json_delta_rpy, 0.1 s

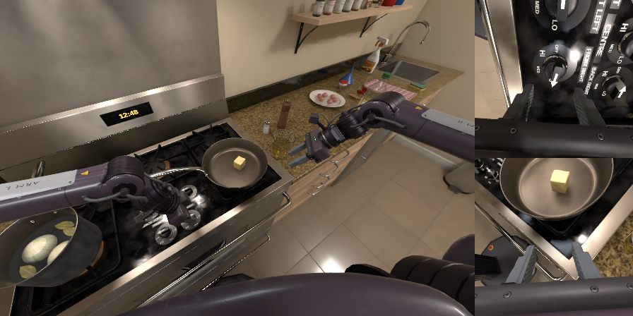R 480 -280 1095, 17 59 -79, 93 -37 -7, 50. L 391 113 986, 15 -23 -96, 93 37 5, 56. Base. Head -10 49. Camera 132 -14 1544, 65 -11 -75, -17 -98 0

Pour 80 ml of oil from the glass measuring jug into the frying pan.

{"left": {"position": {"x": 0.6, "y": -2.7, "z": 1.0}, "rotation": {"roll": -3.2, "pitch": -1.9, "yaw": 2.3}}}
